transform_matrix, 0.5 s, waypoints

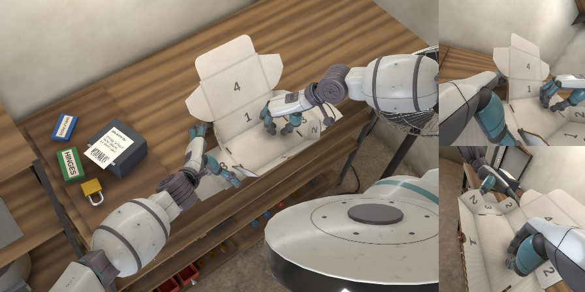R 519 -475 882, 0 0 -100, 81 58 0, 12, tips 22 43 152, 29 73 154, 6 77 154. L 560 -299 881, -26 -79 -56, -95 32 -2, 119, tips 21 45 130, 30 -160 131, 6 -160 132. Base. Camera 26 310 2158, 37 -40 -84, -68 -74 5
right matrix: -0.585 0.811 0.001 0.519 0.811 0.585 -0.002 -0.475 -0.002 0.000 -1.000 0.882; gripper: 0.012; thumb: 0.022 0.043 0.152; index: 0.029 0.073 0.154; middle: 0.006 0.077 0.154
left matrix: -0.196 -0.946 -0.259 0.560 -0.525 0.324 -0.787 -0.299 0.828 -0.018 -0.560 0.881; gripper: 0.119; thumb: 0.021 0.045 0.130; index: 0.030 -0.160 0.131; middle: 0.006 -0.160 0.132
base: 0.000 0.000 0.000

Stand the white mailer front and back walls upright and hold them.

right matrix: -0.584 0.812 -0.002 0.518 0.812 0.584 -0.004 -0.476 -0.002 -0.004 -1.000 0.877; gripper: 0.018; thumb: 0.022 0.039 0.153; index: 0.029 0.077 0.155; middle: 0.006 0.078 0.155
left matrix: -0.147 -0.966 -0.212 0.535 -0.464 0.257 -0.848 -0.311 0.873 -0.026 -0.486 0.880; middle: 0.006 -0.159 0.132
